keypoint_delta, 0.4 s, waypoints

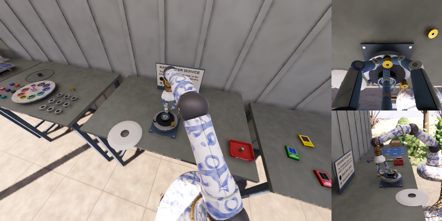R 16 583 538, -3 99 -12, 69 -6 -72, 22, tips 0 -17 146, 17 11 147, -17 9 148. Base. Head 17 48. Camera 672, 0 74 67, 100 0 0

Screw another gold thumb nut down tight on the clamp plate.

R501496500481496471521504530t500495500i503501500m497502499 B500500500 E499500
